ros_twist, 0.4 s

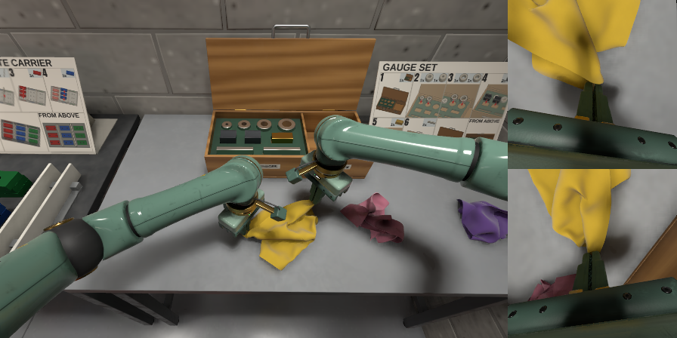R 465 -157 84, 0 0 -100, 80 60 1, 2. L 405 25 35, 0 0 -100, -81 59 0, 3. Base. Head 0 50. Camera 126 0 602, 64 0 -77, 0 -100 0

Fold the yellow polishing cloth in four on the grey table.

right_twist: {linear: {x: -0.013, y: 0.015, z: 0.054}, angular: {x: 0.00, y: 0.01, z: -0.41}}
right_gripper: {position: 0.005}
left_twist: {linear: {x: 0.028, y: 0.046, z: 0.101}, angular: {x: 0.01, y: 0.01, z: 0.38}}
left_gripper: {position: 0.004}
cmd_vel: {linear: {x: 0.000, y: 0.000}, angular: {z: 0.000}}
head: {pan: 0.00, tilt: 0.00}
